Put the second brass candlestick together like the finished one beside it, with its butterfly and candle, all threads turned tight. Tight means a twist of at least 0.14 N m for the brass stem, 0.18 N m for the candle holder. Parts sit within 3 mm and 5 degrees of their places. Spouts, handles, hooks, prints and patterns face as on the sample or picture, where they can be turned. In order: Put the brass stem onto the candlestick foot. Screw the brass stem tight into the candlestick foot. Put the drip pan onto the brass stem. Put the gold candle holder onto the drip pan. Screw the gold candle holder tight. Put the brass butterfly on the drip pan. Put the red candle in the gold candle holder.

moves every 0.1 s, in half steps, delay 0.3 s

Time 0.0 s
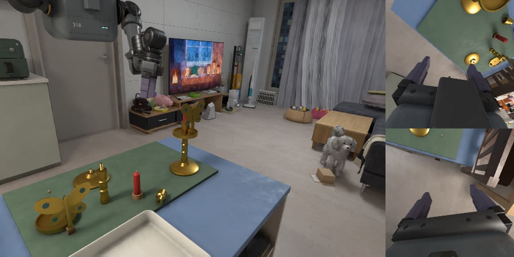C520 R339540407515599497471502404094e273433443 L456546465487598489494488401094e430521547

hold
R500494500 L500494500
R500480500e500480500 L500480500e500482500
R500464498e500464500 L500464500e500464500
R500454498e500456500 L500454498e502456500
R500454500e500456502 L500454500e502458498
R500458500e500458502 L500458500e500460500
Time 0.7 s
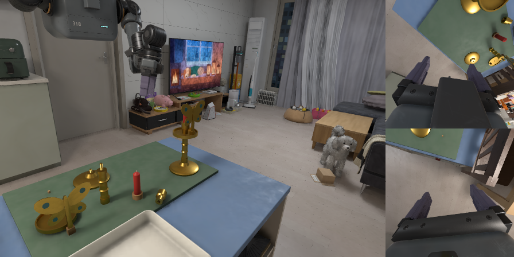C520 R339535407515599497471502404094e273429443 L456541465487598489494488401094e430517547

R500470500e501468496 L500472500e496464501
L500488500e496478501
hold
L500502502
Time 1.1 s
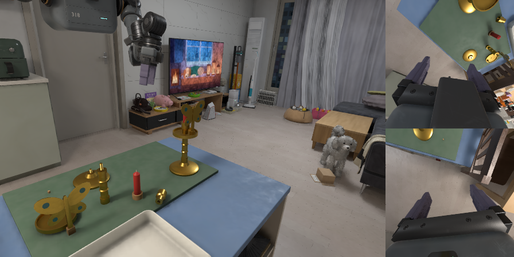C520 R339526407515599497471502404094e273420443 L456532465487598489494488401094e430509547

hold
hold
B500500501
B502500507
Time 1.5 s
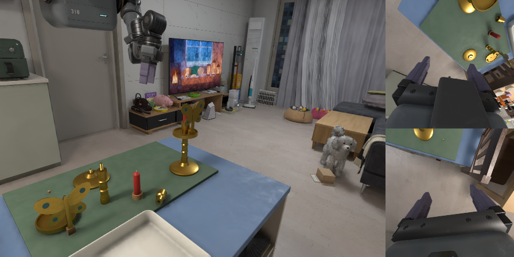C520 R339526407515599497471502404094e273420443 L456532466487598489494488401094e430508547

B506500517
B509501529
B512501540
B516501549
B518501557
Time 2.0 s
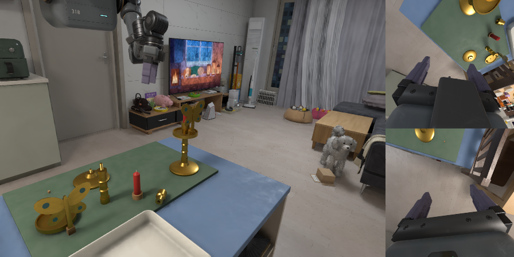C520 R343526406515599497474502404094e277420440 L459532467487598489496488401094e431508548

B520502564
B522502570
B523503574
B524503576
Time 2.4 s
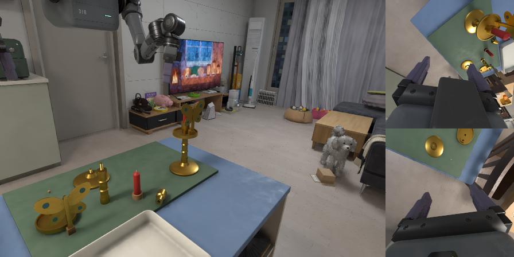C520 R376526400516599500490502400094e309420421 L480532481489598486513488402094e439508557

B524503576
B523502574
B522502571
B520502566
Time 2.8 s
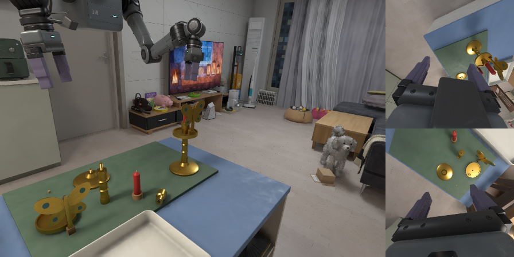C520 R415526402515599503511502401094e340420410 L500532502492598484533488406094e444508567

B518502559
B516501550
B513501541
B510501532
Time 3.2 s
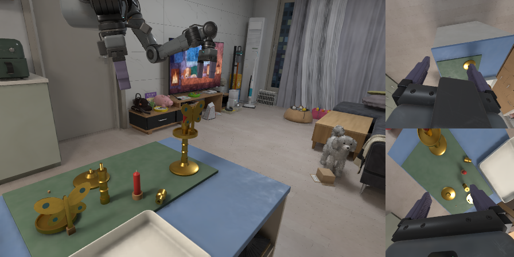C520 R460526414514599507534502406094e390420404 L519532532496598483555488417094e449508583

B506500521
B503500509
hold
L500500500
